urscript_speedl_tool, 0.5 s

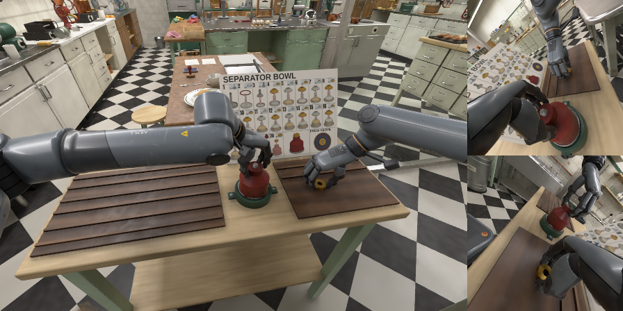R 264 468 428, -1 100 1, -100 -1 6, 29, tips 17 24 123, 25 68 125, 6 71 125, -14 65 121. L 54 385 411, 1 100 1, -75 2 -66, 44, tips 17 -20 124, 27 -82 125, 6 -80 124, -13 -42 57. Base. Head 3 40. Camera 494, 0 64 77, 100 0 0

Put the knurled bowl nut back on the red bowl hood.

speedl(in_tool([0.000, 0.001, 0.000, 0.00, 0.00, 0.00]), a=5) # right
rq_move(221) # right
set_thumb([0.003, 0.023, -0.014]) # right
set_index([-0.001, -0.017, -0.008]) # right
set_middle([0.000, -0.012, -0.004]) # right
set_ring([0.001, -0.003, 0.000]) # right
speedl(in_tool([0.000, 0.000, -0.001, 0.00, 0.00, 0.00]), a=5) # left
rq_move(100) # left
set_thumb([0.000, 0.006, 0.000]) # left
set_index([0.000, 0.004, 0.000]) # left
set_middle([0.000, 0.002, 0.000]) # left
set_ring([0.000, 0.002, 0.012]) # left
set_base([0.000, 0.000, 0.000])
set_head([0.00, 0.00])
